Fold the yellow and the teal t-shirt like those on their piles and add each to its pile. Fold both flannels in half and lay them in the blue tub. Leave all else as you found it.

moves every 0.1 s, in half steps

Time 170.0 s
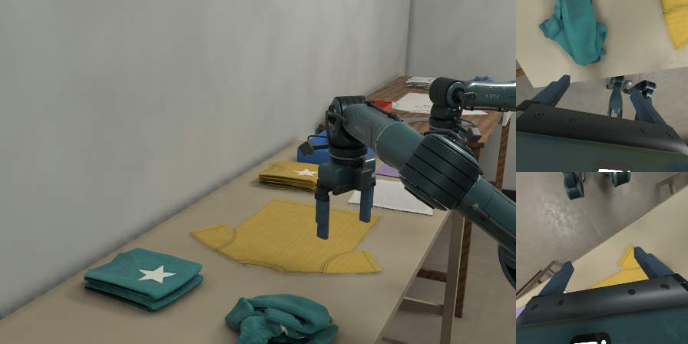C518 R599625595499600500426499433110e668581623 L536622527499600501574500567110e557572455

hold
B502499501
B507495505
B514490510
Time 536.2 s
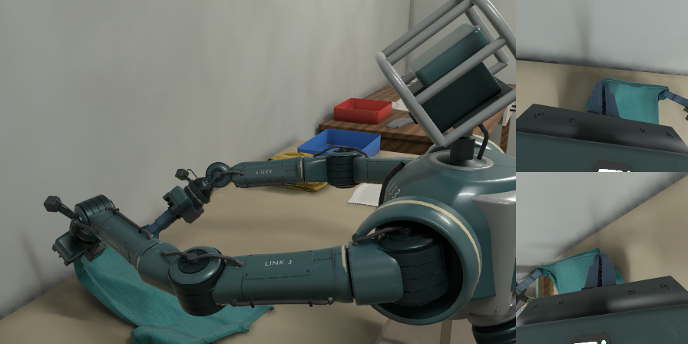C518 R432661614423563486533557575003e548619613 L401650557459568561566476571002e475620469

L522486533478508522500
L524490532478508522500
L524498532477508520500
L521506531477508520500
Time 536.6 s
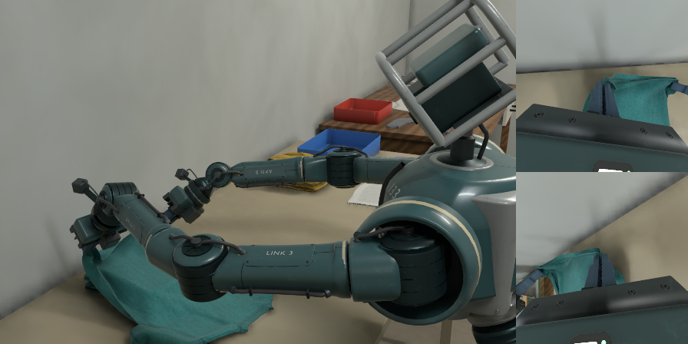C518 R432661614423563486533557575003e548619613 L405649564451570552572498569002e475617474

L522512533477508519500
L521516531477508519500
L521516529477508519500
L519520525478510516500
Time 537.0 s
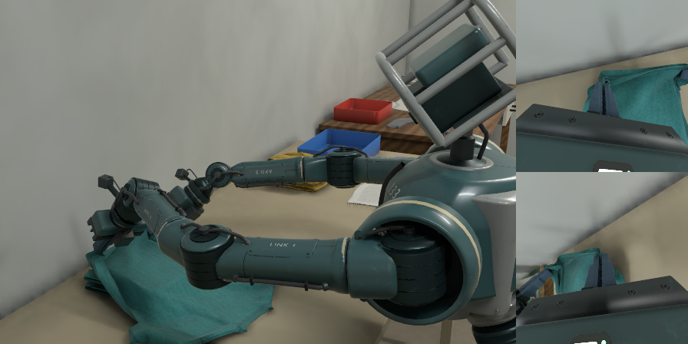C518 R432661614423563486533557575003e548619613 L410652571445571543575520563002e477615481

L517522524481510513500
L513524521483508512500
L513526519483506512500
L512526517484506510500
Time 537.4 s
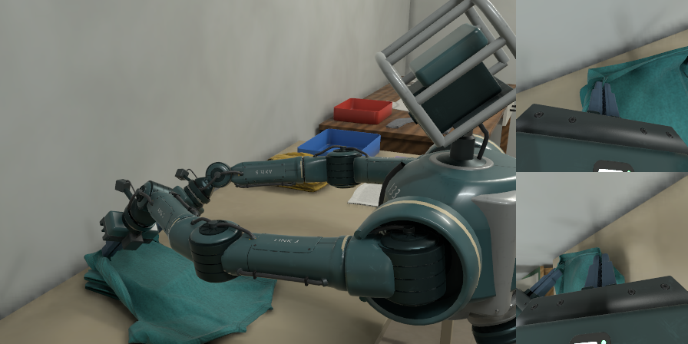C518 R432661614423563486533557575003e548619613 L413657575441572537576534555002e480616488

L509524514486506509500
L505514509491504505500
hold
hold
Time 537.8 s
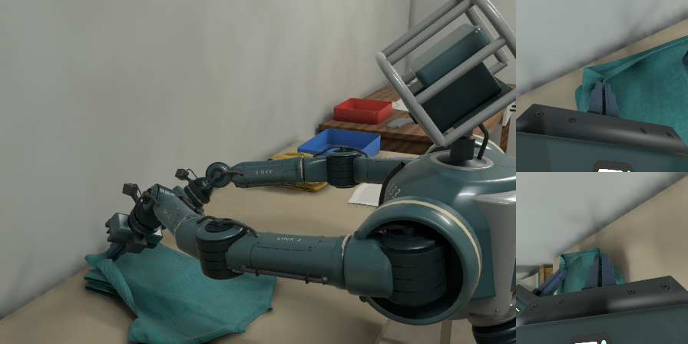C518 R432661614423563486533557575003e548619613 L413660577439572534576540552002e482617492

hold
hold
L500500500500500500521
hold
hold
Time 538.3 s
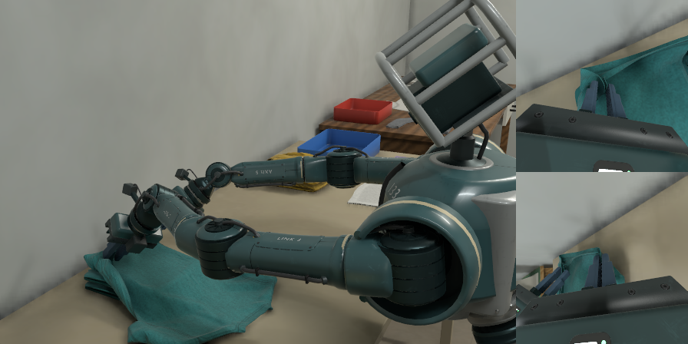C518 R432661614423563486533557575003e548619613 L413660577439572534576539552022e482617492

hold
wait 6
L506494504502502499500
L514484516501502497500
L520468514502498493503
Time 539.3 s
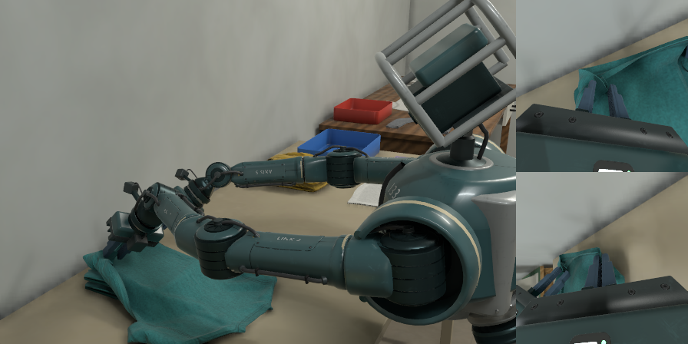C518 R432661614423563486533557575003e548619613 L415659578440572535577539551023e483616492

L525454504502494487500e497470499
L518452479502492482500e485466480
L515458459503490478500
L516464442504488473503
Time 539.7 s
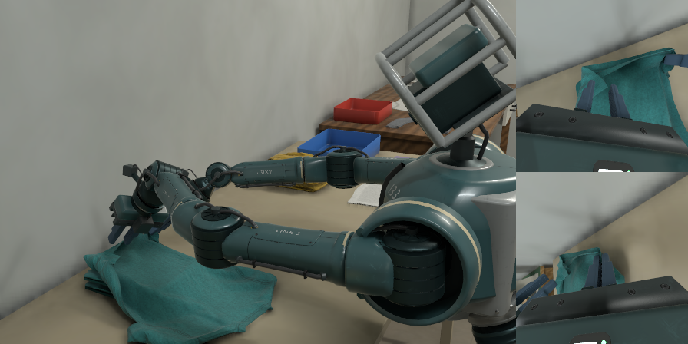C518 R432661614423563486533557575003e548620613 L419649575448578534578528556026e480610488

L515472427505486473500
L517480420505484471500
L521490419501484472500
L526498421498484471503
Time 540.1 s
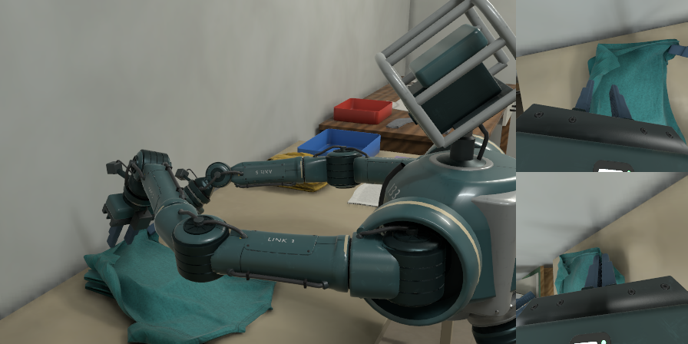C518 R432661614423563486533557575003e548620613 L423644559461586531575510565029e475609474

L528504423497484472500
L531506424495482472500
L535508424493482473500
L537510424493482473504e496500444
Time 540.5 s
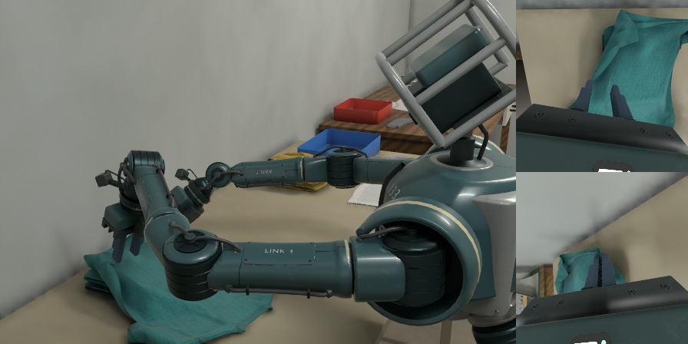C518 R432661614423563486533557575003e548620613 L430645543475594525567498574032e473610462

L537510424495484472500
L540512425495484472500
L542516431495484474500
L541516435494484477500
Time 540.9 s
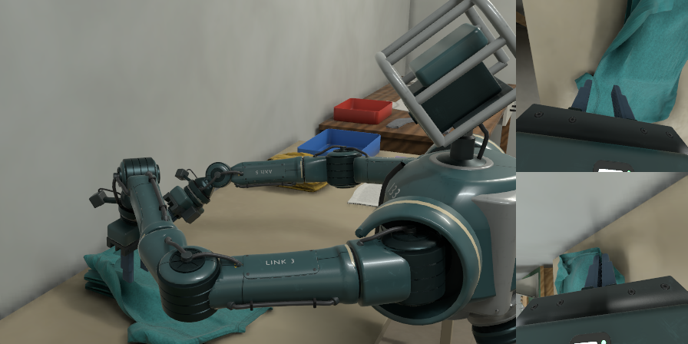C518 R432661614423563486533557575003e548619613 L439648527491598520556488582036e473612449

L539516436494486477500
L539518440495488479504
L536520445495488480500
L527514461497492484500
